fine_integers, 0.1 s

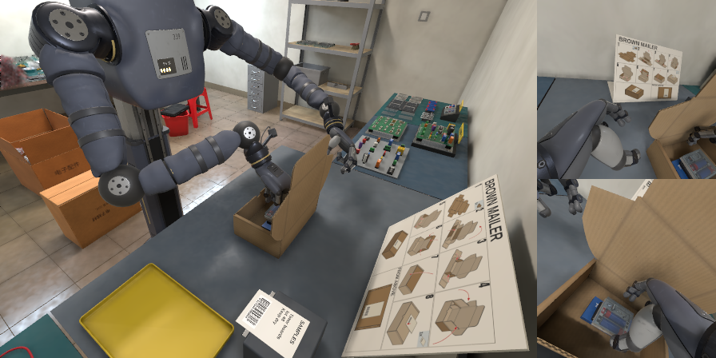R 504 0 75, 4 0 -100, 100 0 4, 70, tips 15 4 124, 24 89 126, 7 90 126, -10 40 66, -21 39 59. L 575 213 128, 0 -77 -64, -100 0 0, 50, tips 15 -15 125, 24 -79 126, 6 -79 125, -10 -40 66, -22 -39 60. Base. Camera 762 -497 557, -43 70 -58, 83 55 5
50412,42,7475,21995,22103,465,7017,1528,434,12447,2385,8940,12558,675,8961,12559,-970,4037,6575,-2104,3937,5942,57453,21299,12824,16974,-17006,7955,4960,1499,-1469,12471,2363,-7920,12567,618,-7939,12532,-987,-3985,6639,-2161,-3901,5951,0,0,0

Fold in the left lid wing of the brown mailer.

50381,-2,8009,21975,22098,339,7005,1520,466,12449,2382,8960,12557,670,8981,12561,-972,4038,6574,-2080,3939,5958,57467,21294,12836,16976,-17010,7952,4963,1505,-1506,12471,2359,-7875,12564,612,-7865,12601,-991,-3978,6641,-2141,-3903,5956,5,-1,2
